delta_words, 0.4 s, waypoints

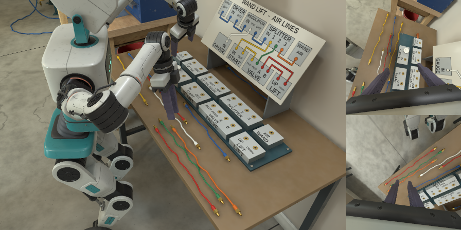R 4 717 816, 18 97 -15, 33 8 94, 30. L 45 701 1249, -4 89 46, 66 -32 68, 100. Base. Camera 1783, 0 67 75, 100 0 0

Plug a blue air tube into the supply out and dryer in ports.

R right 11 down 17 near 12 tipnear 2 cw 7 tipright 4 L right 14 down 24 away 5 tipaway 5 cw 8 tipleft 2 B500500500
